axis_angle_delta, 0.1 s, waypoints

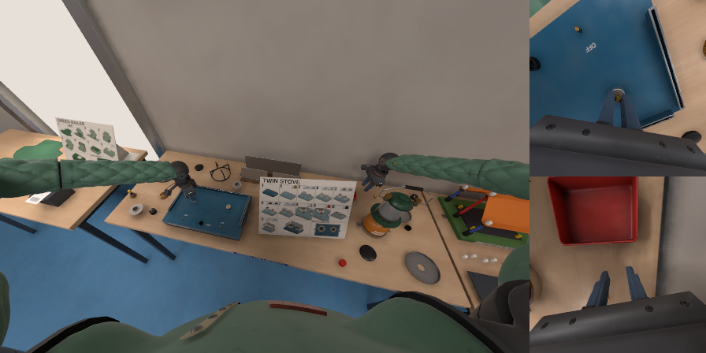R 729 -632 42, 2 14 -99, 99 -10 0, 30. L 693 338 80, 0 0 -100, 85 53 0, 12. Base. Head -4 49. Camera 142 -7 857, 65 -4 -76, -7 -100 0

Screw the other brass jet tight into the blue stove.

right position: 0.1 -0.1 -0.1; rotation: -0.17 0.09 0.98 0.6
left position: -0.1 -0.1 -0.1; rotation: -0.02 0.00 -1.00 29.5; gripper: 0.9
base: 0.0 -0.1 0.0
head: 0.2 -0.5
